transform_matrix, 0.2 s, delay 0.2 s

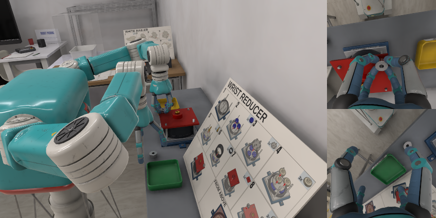R 337 -210 110, -1 1 -100, 100 -4 -1, 121, tips 0 -67 123, 67 0 123, 0 67 123, -67 0 124. L 429 50 90, 0 0 -100, -59 80 0, 20, tips 0 16 122, 16 0 122, 0 -17 122, -17 0 122. Base. Camera 363 -820 510, 7 90 -43, 99 -11 -8
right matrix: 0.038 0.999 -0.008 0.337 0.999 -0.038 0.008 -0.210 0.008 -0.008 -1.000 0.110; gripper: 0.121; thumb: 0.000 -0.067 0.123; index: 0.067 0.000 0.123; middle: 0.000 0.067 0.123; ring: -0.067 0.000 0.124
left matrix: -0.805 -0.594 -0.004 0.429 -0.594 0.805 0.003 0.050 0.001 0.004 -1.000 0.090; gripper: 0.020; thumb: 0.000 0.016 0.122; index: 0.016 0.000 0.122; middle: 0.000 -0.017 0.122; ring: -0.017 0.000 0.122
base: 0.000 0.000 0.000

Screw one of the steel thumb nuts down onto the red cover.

left matrix: -0.909 -0.416 -0.005 0.429 -0.416 0.909 0.003 0.049 0.004 0.005 -1.000 0.092; gripper: 0.005; thumb: 0.000 0.000 0.112; index: -0.007 0.000 0.107; middle: -0.001 0.007 0.107; ring: 0.007 0.000 0.106
